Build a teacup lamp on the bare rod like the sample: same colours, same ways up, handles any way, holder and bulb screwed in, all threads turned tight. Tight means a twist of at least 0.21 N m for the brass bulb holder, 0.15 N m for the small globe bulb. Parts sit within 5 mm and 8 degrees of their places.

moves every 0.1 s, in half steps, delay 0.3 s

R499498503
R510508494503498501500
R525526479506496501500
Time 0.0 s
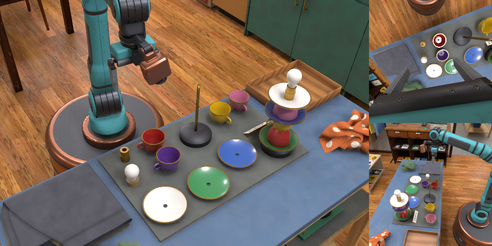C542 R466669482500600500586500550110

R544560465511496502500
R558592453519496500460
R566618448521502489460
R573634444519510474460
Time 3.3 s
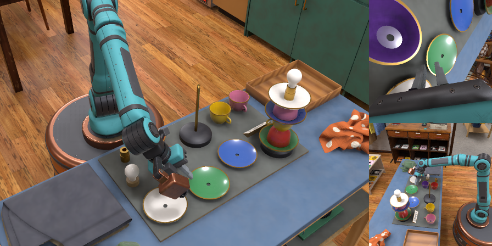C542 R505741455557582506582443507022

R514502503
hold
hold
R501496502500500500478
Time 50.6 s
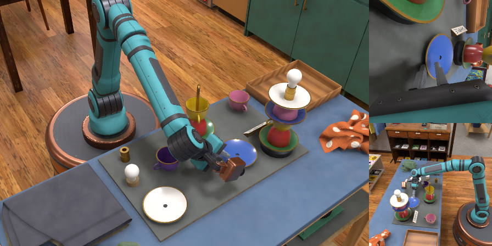C542 R536744481558570541557429541022

hold
hold
R498496501500500500500
R497480499505500492500
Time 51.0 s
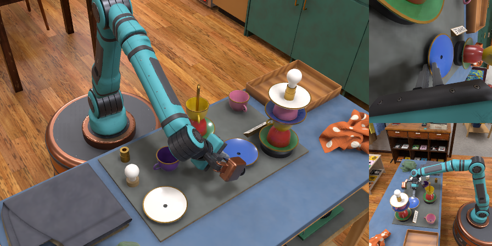C542 R537744481558570541557429541006

R497462499513500482500
R493446497517500475500
R492440495521500473500
R493438497519500471500
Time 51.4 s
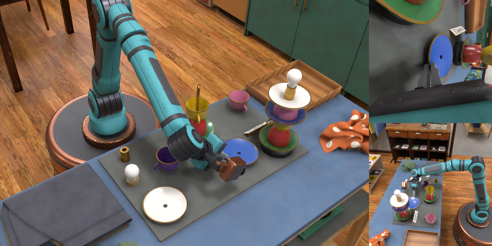C542 R537743481559569542556427540005

R493444497517500475500
R494460499513500482500
R498478501
hold
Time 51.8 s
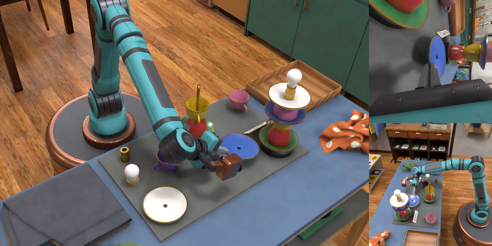C542 R536734480568555549544416532004

hold
hold
R488474493499502498500
R478448483498504497500
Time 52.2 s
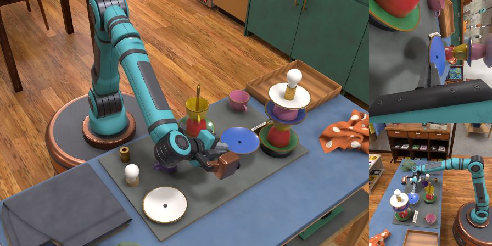C542 R535730480572547551538412527004

R461410480497504495500
R450382485
R443362501497500495500
R442354520498498497500
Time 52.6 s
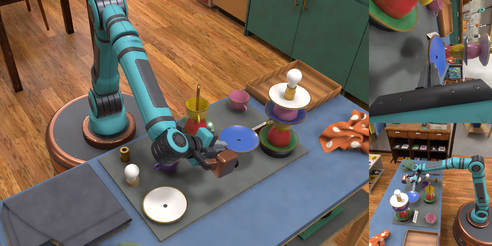C542 R533725478573547550538412527004

R442356547500496496500
R440364569501494497500
R435380591503492498500
R426402604504492500500
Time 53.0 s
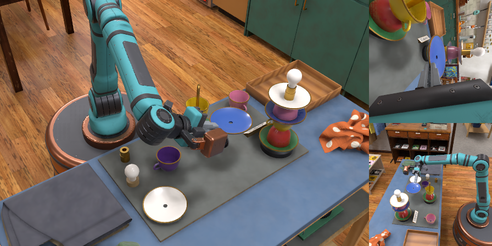C542 R525706478574546549536411528004

R416440599506498501500
R410478586508504502500
R425510557508506502500
R449526532
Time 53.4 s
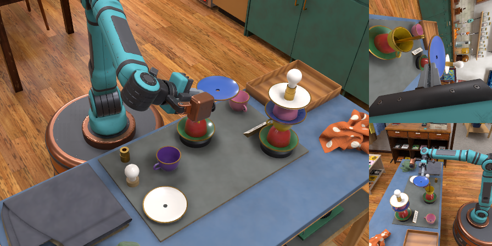C542 R513684493572545553534411529004

R474526512504502502500
R486518504503502501500
hold
hold
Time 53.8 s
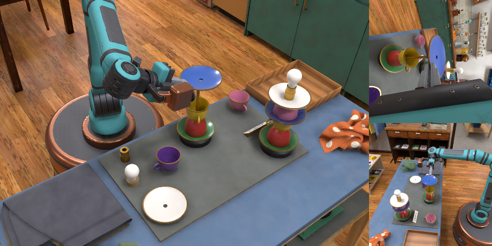C542 R501685502573543552536410524004

hold
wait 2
R501500502
R501504502500500500500
R499508503
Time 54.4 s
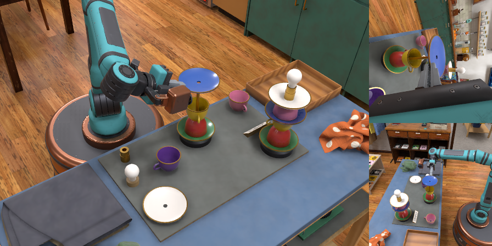C542 R500686502574543552537410523004

R499510503
R499512503
R499512503
R499510503
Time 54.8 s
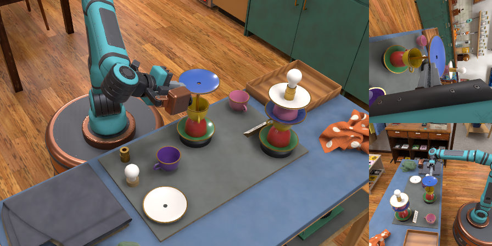C542 R500688502574544552537410523004

R499506503
hold
hold
hold
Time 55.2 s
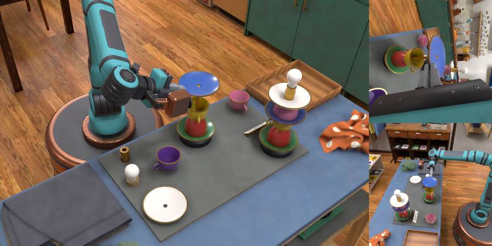C542 R500690502574544552537410523004

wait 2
R499522503
R499548503
R498574501
R498580501
R499568503
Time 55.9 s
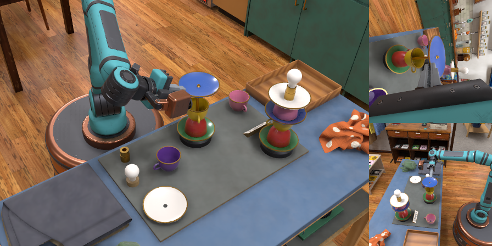C542 R500691502574544552537410524004

R499550503500498500500
R499528503
R499512503500500500512
hold
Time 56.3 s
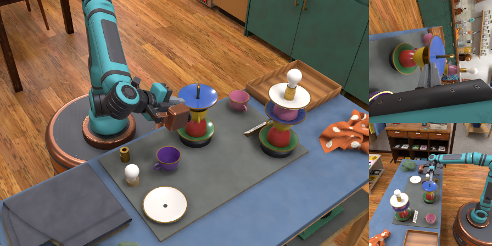C542 R500704502574543552537410523004

R499498503500500500500
hold
hold
hold
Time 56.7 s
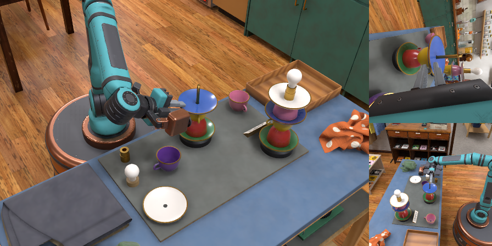C542 R500708503573543552537410523016

R482490487497500499500
R466480477493498500500
R465458475476490496500
R480438487458482494500
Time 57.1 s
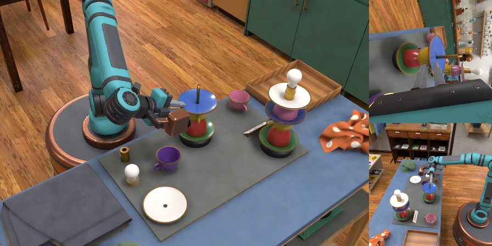C542 R500708502573544552537410523016

R503420508443472489500
R521414522435464487500
R540420536432456486500
R555430545435450487540
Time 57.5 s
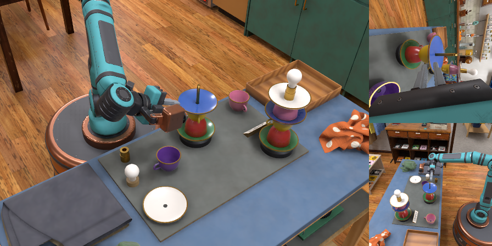C542 R495702499572548551534413535016

R568450558438444488540
R577466565442440487540
R581484572446436487540
R585500574450432489529
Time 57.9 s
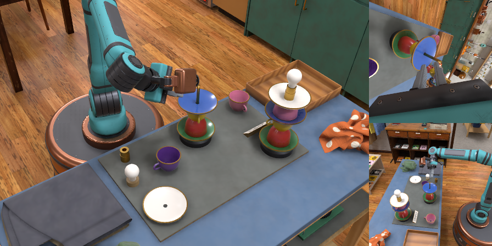C542 R500689503564562546515432572030

R586514575453430490500
R586526575459428491500
R583536575461426491500
R582544573463426490500
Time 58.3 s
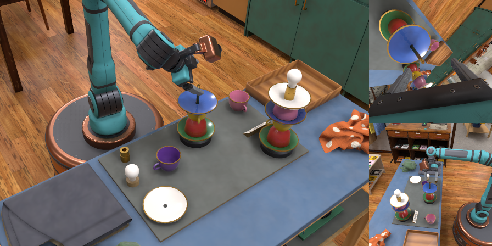C542 R514686515552573545480459589100

R578552571466424491500
R576560570469422492500
R574568567472422494500
R570574565475420495500
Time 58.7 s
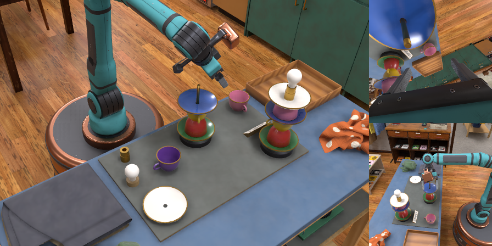C542 R529692527536582545441482579100

R566582562476420496500
R561588558479420497500
R552592552482422497500
R542590544486428500500
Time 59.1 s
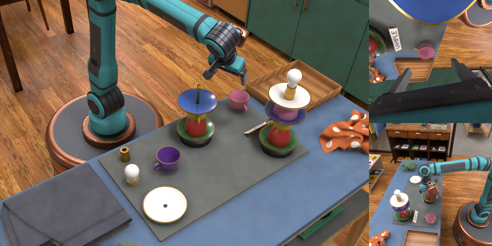C542 R541703538519588543411497546100

R528574532491442501500
R517554523494460502500
R508530512497476499500
R502514506
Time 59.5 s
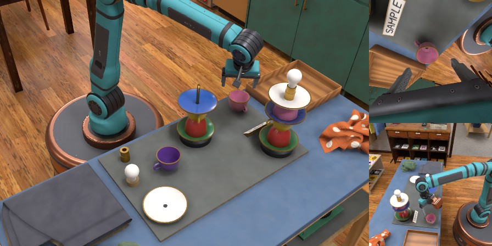C542 R551719547502593537400501502100

R499504503500496500500
hold
hold
hold
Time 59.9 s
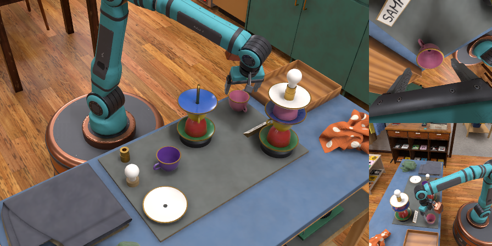C542 R554726550495594534401500483100

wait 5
R495516503
R494536506
R494550509500498500500
R495552510
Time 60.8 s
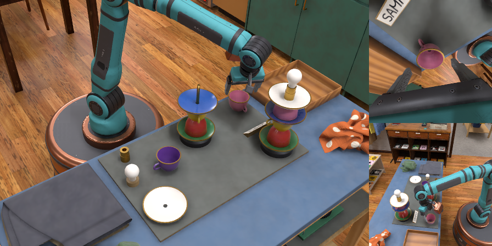C542 R554727550494594534402500483100

R495544510
R496536509
R497520507
hold
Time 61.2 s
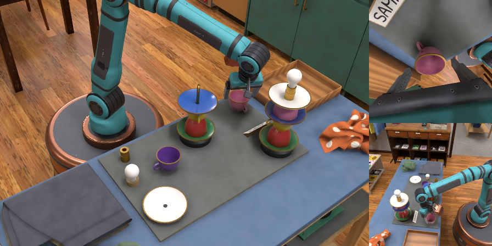C542 R553734551494594534402500482100

hold
hold
R497498499499500498460
R497498499499500498460
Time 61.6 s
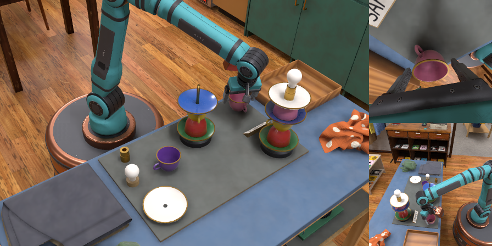C542 R553739553494594534402500482100

R496498500500500500460
R497496502500500500490
R498484501500500500490
R498460501500500500490
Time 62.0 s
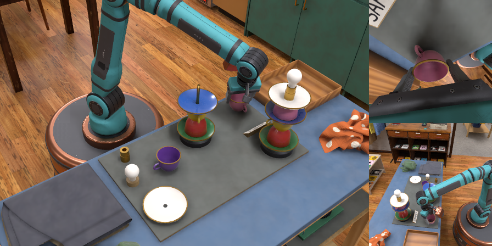C542 R553739553494594534402500482077

R497440499
R497434499
R497446499
R498466501
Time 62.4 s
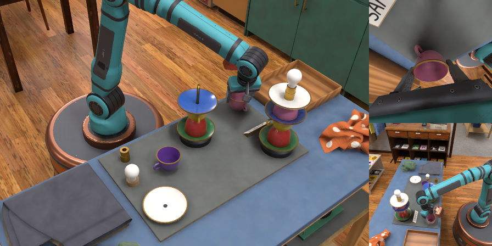C542 R553737553494594534402500482077

hold
hold
hold
hold
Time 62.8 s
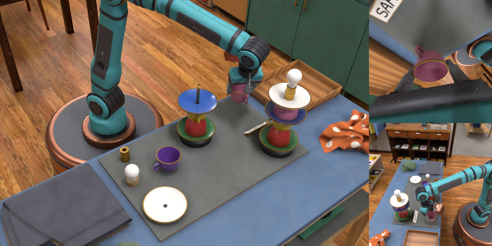C542 R553728553494594534402500482077

R496492500487504501500
R493490500473506506500
R489488505453510509500
R485490510438514511500
R481496512426514507500
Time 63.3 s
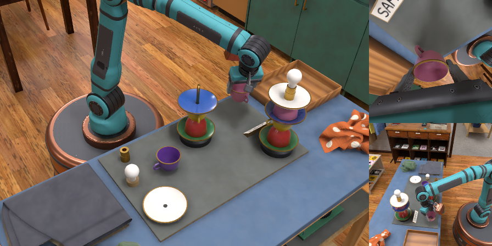C542 R553728552494594532402500482077

R481502515419514504500
R483508514418510498500
R485512514418506491500
R489516512421500484500
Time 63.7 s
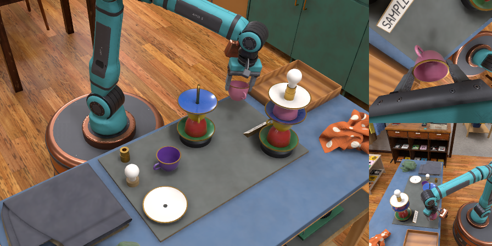C542 R551727554489599502401489491077

R492520510428496480500
R495534508444494483500
R496546505464494488500
R498546504481496493500
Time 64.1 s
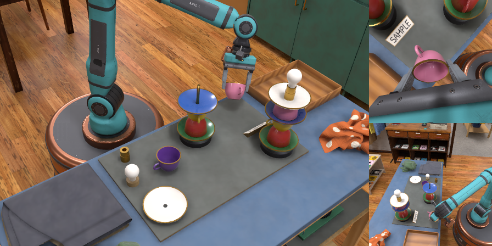C542 R549729555491589456400491501077

R497538502
R497522502
R497510499500500500511
hold
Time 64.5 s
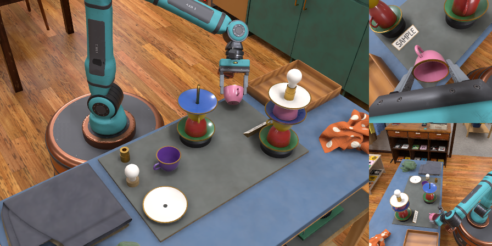C542 R548736556500575434400499499077

R498498501
hold
R498498501502500499500
R498500501512500500500
